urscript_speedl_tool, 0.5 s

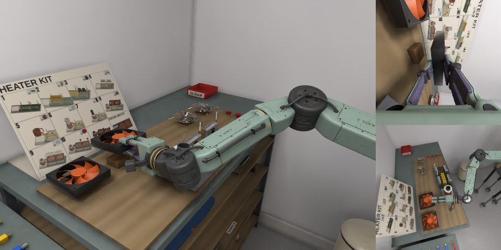R -157 404 707, -66 18 73, -12 -98 13, 25. Base. Camera 514, 2 42 91, 100 -4 0

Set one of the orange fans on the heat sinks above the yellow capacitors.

speedl(in_tool([-0.207, 0.087, -0.138, -0.09, 0.00, 0.01]), a=5)
rq_move(222)
set_base([0.000, 0.000, 0.000])
